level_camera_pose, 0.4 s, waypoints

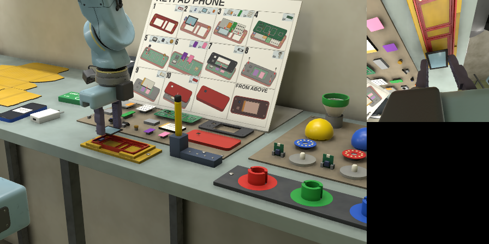R -151 382 1068, 0 100 0, -59 0 -81, 38. Base. Camera 421, -1 34 94, 100 2 0
R462596517500600500441500419038 B500500500

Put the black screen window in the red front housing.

R463598514500600500441500419037
